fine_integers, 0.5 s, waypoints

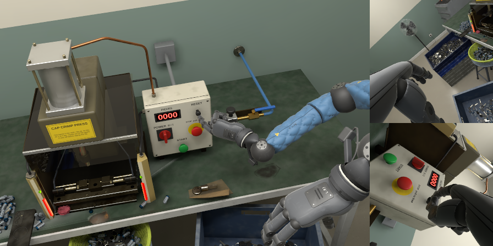R 535 -619 253, -9 -100 -4, 98 -10 17, 0, tips 35 77 94, 29 110 121, 6 40 65, -13 37 59. L 527 -6 475, 0 0 -100, -100 0 0, 96, tips 17 13 122, 29 -106 123, 6 -107 125, -18 -107 121. Camera 757 367 1113, -8 -75 -66, -98 17 -8
53464,-61915,25289,13772,10534,-11329,0,3520,7694,9417,2948,10955,12054,560,4037,6470,-1301,3744,5929,52736,-632,47513,-22213,22206,69,9600,1692,1264,12196,2906,-10600,12348,560,-10694,12458,-1799,-10698,12101

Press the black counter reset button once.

53634,-51511,25427,13856,10451,-11446,0,3525,7712,9469,2940,10993,12035,560,4039,6460,-1315,3769,5983,52680,-393,47557,-22219,22202,59,9600,1692,1264,12196,2906,-10600,12348,560,-10694,12458,-1799,-10698,12101
